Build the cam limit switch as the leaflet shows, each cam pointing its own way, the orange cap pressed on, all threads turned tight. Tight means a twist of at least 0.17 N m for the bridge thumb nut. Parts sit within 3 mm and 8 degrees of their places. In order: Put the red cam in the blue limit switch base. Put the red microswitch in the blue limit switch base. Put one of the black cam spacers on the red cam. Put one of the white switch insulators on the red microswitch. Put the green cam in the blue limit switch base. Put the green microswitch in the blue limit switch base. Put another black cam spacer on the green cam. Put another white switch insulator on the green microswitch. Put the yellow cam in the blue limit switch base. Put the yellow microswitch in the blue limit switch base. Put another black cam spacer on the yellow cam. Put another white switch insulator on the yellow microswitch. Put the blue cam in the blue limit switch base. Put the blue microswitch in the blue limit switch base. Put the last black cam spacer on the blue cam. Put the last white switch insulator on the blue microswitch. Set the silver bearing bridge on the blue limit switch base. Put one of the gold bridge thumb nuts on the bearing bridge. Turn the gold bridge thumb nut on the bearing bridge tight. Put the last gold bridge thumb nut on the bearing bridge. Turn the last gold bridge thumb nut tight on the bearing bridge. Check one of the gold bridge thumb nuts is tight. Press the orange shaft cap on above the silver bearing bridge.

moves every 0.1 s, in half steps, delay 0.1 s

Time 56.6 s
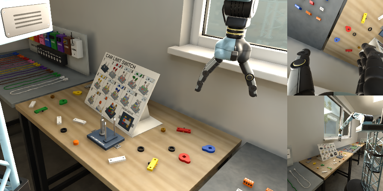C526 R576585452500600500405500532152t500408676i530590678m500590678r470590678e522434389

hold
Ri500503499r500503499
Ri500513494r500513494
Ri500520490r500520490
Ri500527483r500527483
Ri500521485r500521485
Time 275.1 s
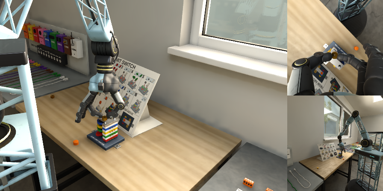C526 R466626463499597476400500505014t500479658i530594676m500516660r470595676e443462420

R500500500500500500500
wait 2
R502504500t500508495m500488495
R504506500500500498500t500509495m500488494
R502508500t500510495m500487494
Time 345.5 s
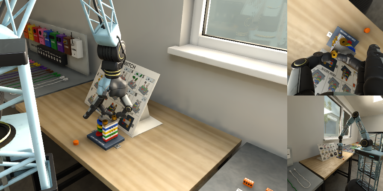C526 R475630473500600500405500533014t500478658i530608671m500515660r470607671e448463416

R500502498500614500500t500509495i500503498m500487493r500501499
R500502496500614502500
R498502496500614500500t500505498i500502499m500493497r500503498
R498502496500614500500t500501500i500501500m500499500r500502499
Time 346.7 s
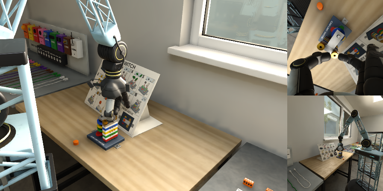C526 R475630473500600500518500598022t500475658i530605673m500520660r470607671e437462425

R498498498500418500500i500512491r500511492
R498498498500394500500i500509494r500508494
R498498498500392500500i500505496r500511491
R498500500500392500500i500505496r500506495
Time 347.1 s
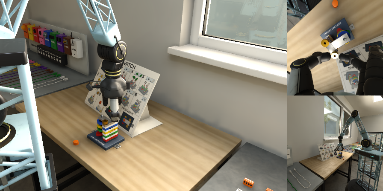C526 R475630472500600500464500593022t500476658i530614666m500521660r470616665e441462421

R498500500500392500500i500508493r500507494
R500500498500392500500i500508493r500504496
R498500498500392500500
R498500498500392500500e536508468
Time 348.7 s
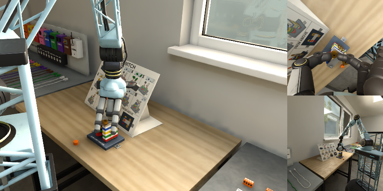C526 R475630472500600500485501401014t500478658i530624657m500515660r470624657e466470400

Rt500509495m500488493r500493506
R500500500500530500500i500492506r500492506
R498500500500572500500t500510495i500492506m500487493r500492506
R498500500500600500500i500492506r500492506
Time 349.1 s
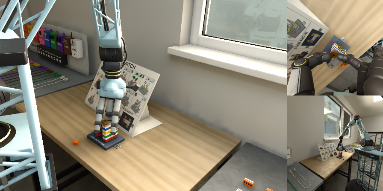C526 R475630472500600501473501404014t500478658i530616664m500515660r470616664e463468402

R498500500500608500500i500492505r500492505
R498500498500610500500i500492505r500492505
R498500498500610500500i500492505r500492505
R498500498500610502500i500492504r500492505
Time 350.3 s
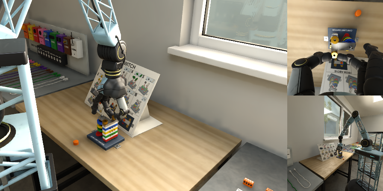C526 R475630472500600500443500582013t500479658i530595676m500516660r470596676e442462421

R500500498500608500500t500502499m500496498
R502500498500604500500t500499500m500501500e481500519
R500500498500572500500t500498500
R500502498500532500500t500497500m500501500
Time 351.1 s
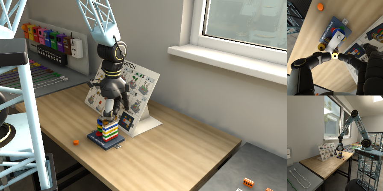C526 R475630472500600500519500598020t500476658i530595676m500519660r470596676e437462425

R500500500500480500500i500514493m500502500r500514493
R500500500500438500500t500501500i500520489r500517491
R500500500500402500500i500520488r500516490
R500500500500388500500i500515489r500514490
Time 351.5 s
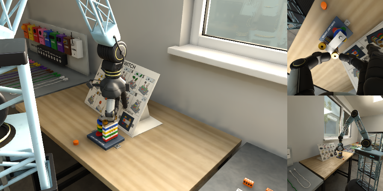C526 R475630472500600500501500600022t500475658i530607670m500521660r470607670e438462424

R498500500500386500500i500510492r500513490
R498500498500386500500i500507494
R498500498500388500500r500505496
R500500498500390500500
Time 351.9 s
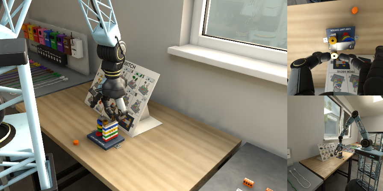C526 R475630472500600500423500564022t500476658i530623659m500521660r470623658e445462418

R500500498500392500500
R500500498500390500500i500501499
R500500498500390500500
R500500498500390500500e540514464
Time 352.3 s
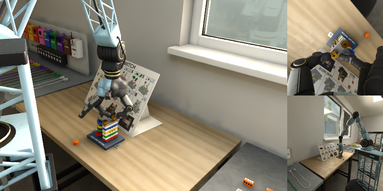C526 R475630472500600500400500492022t500476658i530624657m500521660r470624658e452464412

R500500498500392500500
R502500498500392500500r500501499
R502500500500392500500t500502500m500498500
R502502500500392500500t500505500m500495500
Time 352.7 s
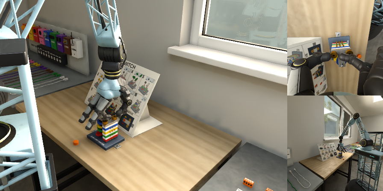C526 R475630471500600500433500425022t500476658i530625657m500521660r470624658e460467405

R502500500500400500500m500495500
R500500498500434500500t500499500m500495500
Rt500500499m500499499
Rt500502499i500498502m500497498r500500499
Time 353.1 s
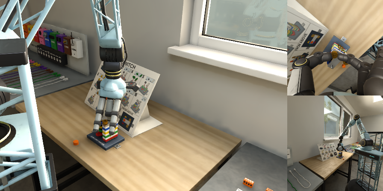C526 R475630472500600500485500401014t500478658i530625657m500516660r470623658e465470400

Rt500503499i500494505m500497498r500498502
Rt500504498i500493506m500496498r500497502
Rt500504498i500493506m500496498r500498501
R498500500500522500500t500505498i500493505m500495498r500498501
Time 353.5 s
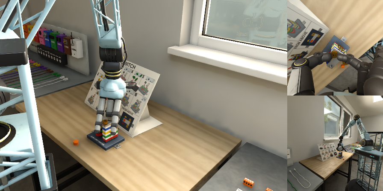C526 R475630472500600500485501401013t500478658i530619662m500515659r470618663e465470400

R498500500500562500500i500494504m500494498r500501500
R496500500500596500500t500506498i500495503m500493497r500502499
R496500500500608500500t500506497i500494504m500492496r500501499
R498502500500610500500t500507497i500493504r500498502
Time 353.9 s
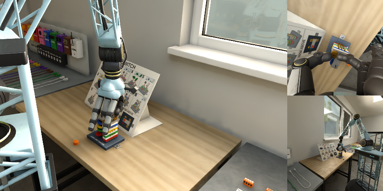C526 R475630472500600500443501418013t500478658i530611667m500514659r470615665e459466406

R498502500500608500500i500493504m500491495r500496503
R498502500500608500500t500508496i500494503m500490495
R498502500500608502500i500495503
R498502500500610502500t500509496i500495503m500489494e475494527
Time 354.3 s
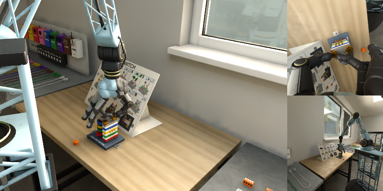C526 R475630472501600500402501479013t500478658i530603672m500514659r470610669e451464413

R498502500500612500500i500495503m500488493r500500499
R498502500500614500500t500509495i500495502r500499500
R498502500500614500500
R500502500500614502500i500497501
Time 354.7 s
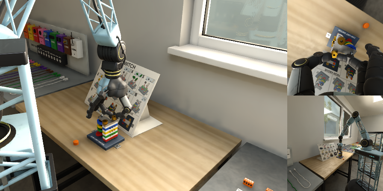C526 R475630473500600500416500554013t500479658i530597675m500515660r470604673e445463418

R500502500500614500500
R500502500500614500500t500507497m500491496r500504498
R500502500500614500500t500502499i500501500m500497499r500502499
R500502500500604500500t500499500m500501500r500501500
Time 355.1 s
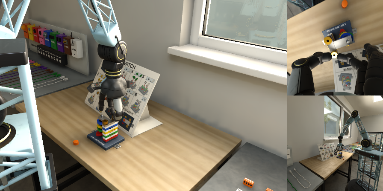C526 R475630473500600500479500598013t500479658i530596675m500515660r470604673e439462424

R498502500500566500500
Rt500498500m500501500
Rt500498500i500499500m500502500
R500500500t500496500i500505498m500505500r500504498
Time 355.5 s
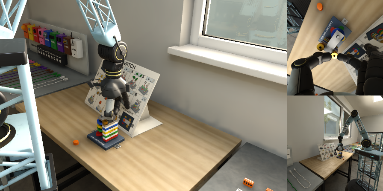C526 R475630473500600500519500598015t500478658i530597675m500516660r470603673e437462426

Rt500498500i500506497m500505500r500505497
Ri500515491r500512492
R500498500500474500500t500501500i500516490r500514490
R498498498500434500500i500515490r500512490
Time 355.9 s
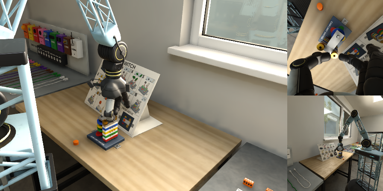C526 R475630473500600500517500599022t500475658i530607670m500521660r470612668e437462426

R498498498500402500500i500512492r500509492e527500471
R498500498500392500500i500509493r500506495
R498500498500390500500r500504496
R498500498500390500500
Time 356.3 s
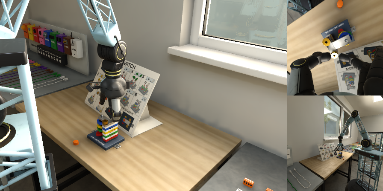C526 R475630472500600500453500588021t500476658i530622659m500521660r470624658e443462421

R498500498500390500500
R500500498500390500500i500501499
R500502498500390500500r500503497
R500500496500390500500r500503497
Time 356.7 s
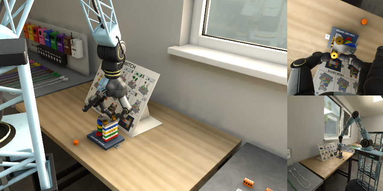C526 R475630472500600500405500530021t500476658i530624657m500521660r470619662e448463415

R500500498500390500500r500503497e540512464
R500500498500390500500r500503497
R502500498500392500500r500503497
R502500498500392500500r500504496
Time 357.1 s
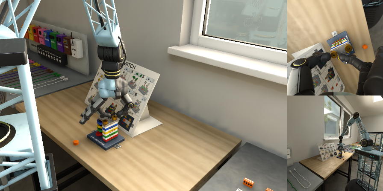C526 R475630472500600500411500455021t500476658i530624657m500521660r470616664e456465408

R500500500500392500500t500502500m500498500r500509492
R500502500500392500500t500505500m500496500r500509492
R502500500500400500500m500496500
R502500498500436500500t500499500m500496501
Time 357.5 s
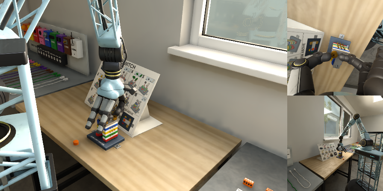C526 R475630472500600500457500410018t500478658i530624657m500519660r470619662e462468403

R500500498500474500500m500496500
Rt500500499m500499500
Rt500504498i500498501m500497498r500504497
R500500500t500505499i500494505m500496498r500501499
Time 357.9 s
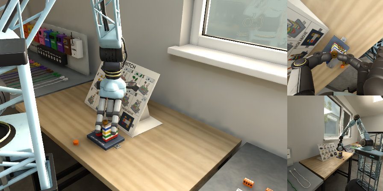C526 R475630472501600500485500401014t500478658i530624657m500515660r470620661e465470400

Rt500505499i500493506m500495498r500499501
R498500500500524500500t500505498i500494505m500494497r500496503
R498500500500562500500t500506497i500492506m500493496r500495504
R498502500500594500500i500492505m500492496r500495504
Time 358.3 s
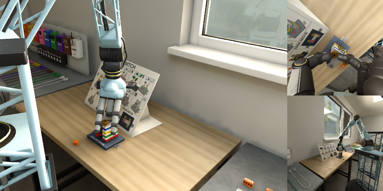C526 R475630472500600500475500403013t500479658i530617663m500515660r470618662e463468402

R498500500500608500500i500492505m500491495r500494504
R498500500500610500500t500507497i500493505r500495504
R498500500500610500500i500494504m500490495r500495504
R498500500500608500500t500508496i500494504m500489494r500495503
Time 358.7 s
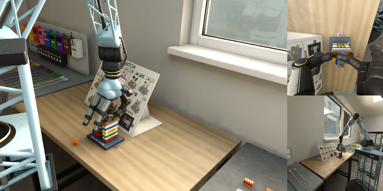C526 R475630472500600500422501438013t500479658i530608669m500515660r470613667e457466408

R498500500500608500500i500495503r500499501
R498502500500608500500t500509495i500495502m500488493r500499500
R498502500500610502500i500496502m500487493r500497502
R498500500500612502500i500495502e475496525
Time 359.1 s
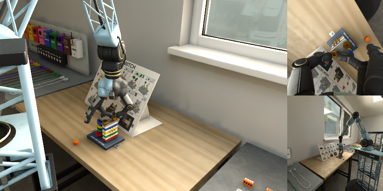C526 R475630472501600500402501518013t500479658i530601673m500515660r470609669e448463416

R498500500500614500500i500495502r500494503
R498502500500614500500
R498502500500614500500
R498500500500612500500t500507497m500491495r500498501
